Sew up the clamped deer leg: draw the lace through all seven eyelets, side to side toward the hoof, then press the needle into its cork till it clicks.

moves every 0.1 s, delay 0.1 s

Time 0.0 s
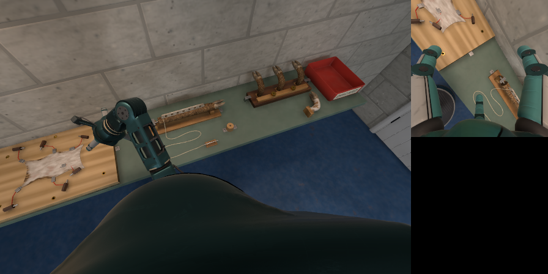C561 R406651334453579538563500578148t500416653i573542653m427542653e474639277 E485561

hold
R501503499498504499500t500506500i495497500m505497500
R502509498494510498500t500512500i490494500m510494500
R504518495489519497500t500511500i490494500m510494500
R506528493483528495500t500509500i491495500m509495500
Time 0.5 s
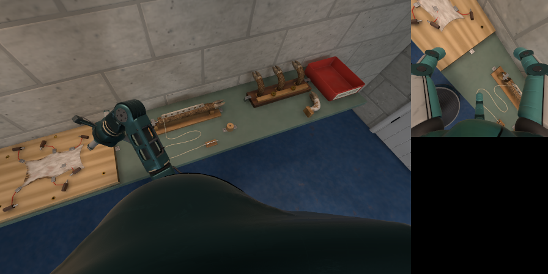C561 R407654333458583538570503571134t500425653i565537653m435537653e474639276 E485561

R508536491480536495500t500506500i491495500m509495500
R510542490478542495500t500505500i491495500m509495500
R512546489478545497500t500505500i491495500m509495500
R513549489480546500500t500507500i491495500m509495500
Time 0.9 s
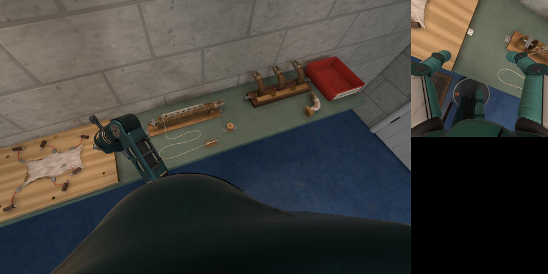C561 R412673329486596524599511512109t500434653i553531653m447531653e475642268 E485561

R513549489483544503500t500508500i490494500m510494500
R513548489487541505500t500508500i490494500m510494500
R511540490491533506500t500508500i490494500m510494500
R509529492495523505500t500508500i490494500m510494500
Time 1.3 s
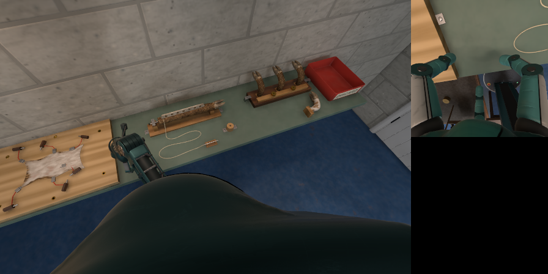C561 R417693324491599509588512454084t500444653i541524653m459524653e480645260 E485561

R505516496498513503500t500508500i489494500m511494500
R502507499499505502500t500510500i489494500m511494500
Rt500512500i489494500m511493500
Rt500512500i489493500m511493500
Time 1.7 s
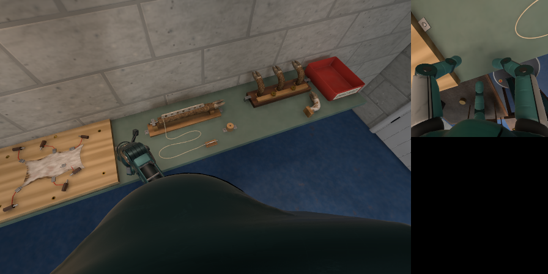C561 R419697323488599508581514443060t500455653i530517653m470517653e482646258 E485561

Rt500513499i495497499m505497499
Rt500513499i494497499m506497499
Rt500513500
Rt500503499i493496498m507496498
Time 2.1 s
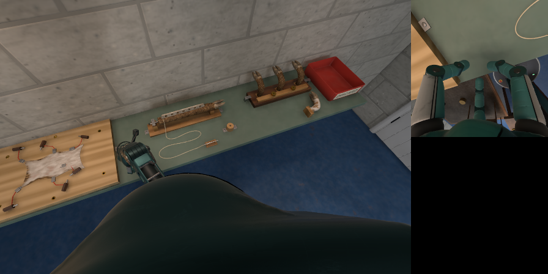C561 R419697323488599508581514443035t500471652i521512652m479512652e482646258 E485561

Rt500505500i492495501m508495501
Ri492495501m508495501
Ri492495501m508495501
Ri493496499m507496499
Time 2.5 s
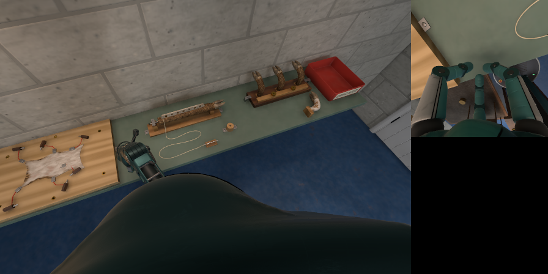C561 R419697323488599508581514444018t500477652i513507653m487507653e482646258 E485561

hold
hold
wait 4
B500500497
B500500488
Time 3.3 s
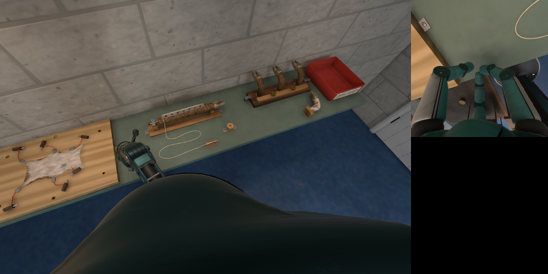C561 R419697323488599508581514444010t500478652i508505652m492504652e482646258 E485561

B500500474
R501500500 B500500459
B500500447
R502500501 B500500438
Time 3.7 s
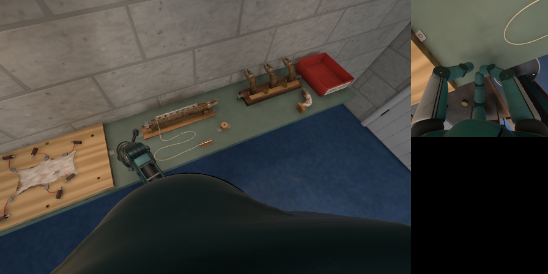C561 R419697323488599508581514444010t500478652i508505652m492504652e482646258 E485561

B500500431
B500500425
B500500423
B500500424
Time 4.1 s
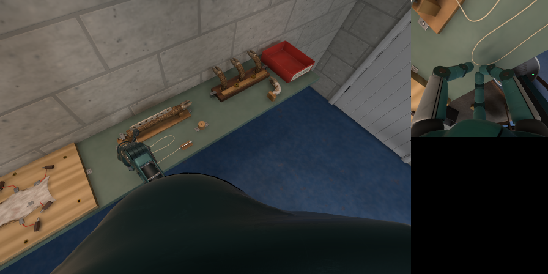C561 R419697323488599508581514444010t500478652i508505652m492504652e482646258 E485561

B500500427
B500500433
B500500441
B500500452
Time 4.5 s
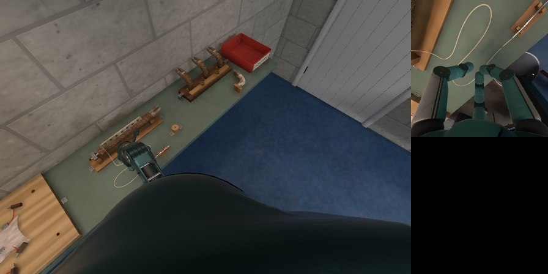C561 R419697323488599508581514444010t500478652i508505652m492504652e482646258 E485561

B500500464
R499500499 B500500478
hold
R499500499
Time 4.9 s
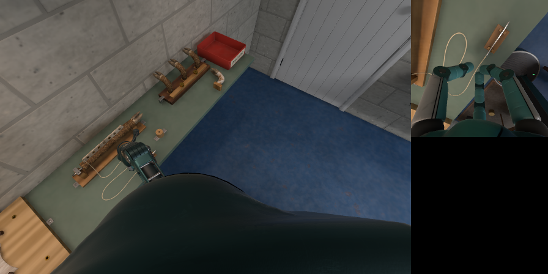C561 R419697323488599508581514444010t500478652i508505652m492504652e482646258 E485561

hold
hold
hold
hold
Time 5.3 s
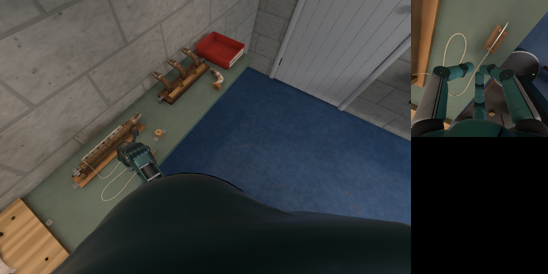C561 R419697323488599508581514444010t500478652i508505652m492504652e482646258 E485561

R498508499
R496516498
R493523497
R493526498
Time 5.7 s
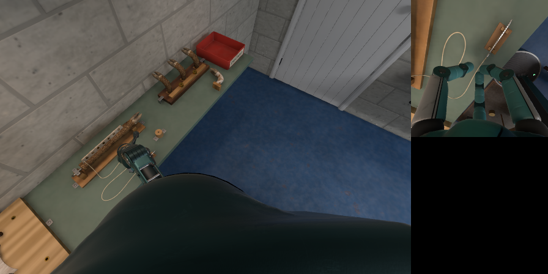C561 R418701323488599508581514443010t500478652i508505652m492504652e482646258 E485561

R496522500
R500514502
R503507504
R504503505
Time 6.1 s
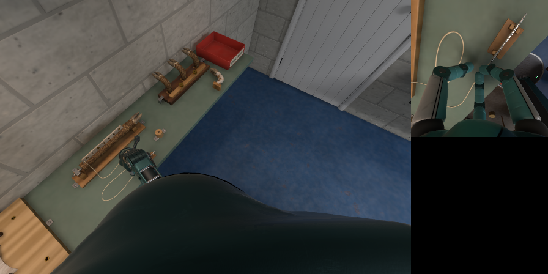C561 R416710323488599508581514444010t500478652i508505652m492504652e481646259 E485561

R503500505
R503500505
R504500505
R504500506
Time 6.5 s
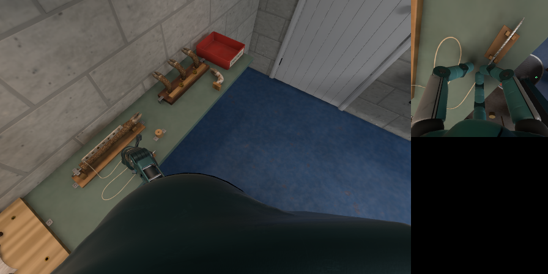C561 R418710325488599508581514444010t500478652i508504652m492504652e481646260 E485561

R504500505
R503499504
R502493502
R502486501
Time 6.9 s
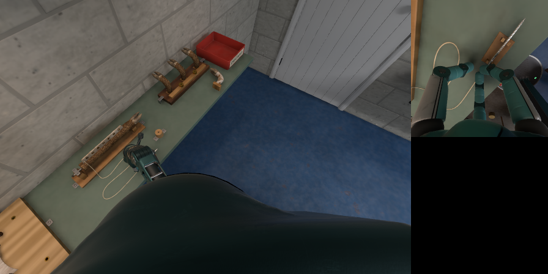C561 R419709327488599508581514444010t500478652i508504652m492504652e481645261 E485561

R507484506
R513485513
R520490521
R526497526
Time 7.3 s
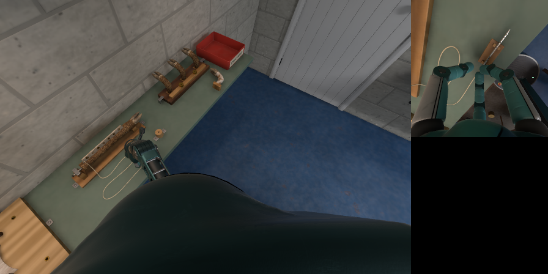C561 R423703331488599508581514444010t500478652i508504652m492504652e482645262 E485561

R528500528
R525501527
R517506518
R509510509
